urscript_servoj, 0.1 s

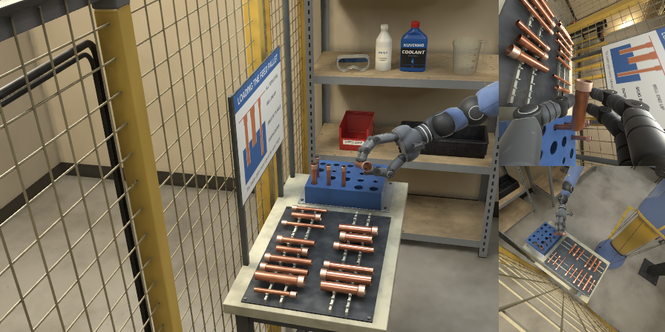R joints 57 81 -91 106 6 23 84, 742 -408 175, 60 74 -30, 42 3 91, 19, tips 0 -22 176, 15 22 178, -15 18 178. Torso joints 835. Base. Camera 140 1022 976, 52 -72 -46, -83 -55 -7
servoj([0.9958, 1.4117, -1.5932, 1.8489, 0.0983, 0.3972, 1.4668])
rq_move(222)
set_thumb([0.000, -0.022, 0.176])
set_index([0.015, 0.022, 0.178])
set_middle([-0.015, 0.018, 0.178])
set_torso([0.835])
set_base([0.000, 0.000, 0.0000])

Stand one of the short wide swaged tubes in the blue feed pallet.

servoj([0.9043, 1.3849, -1.5575, 1.7651, 0.2523, 0.5108, 1.8763])
rq_move(248)
set_thumb([0.000, 0.000, 0.167])
set_index([0.015, 0.006, 0.172])
set_middle([-0.015, 0.000, 0.171])
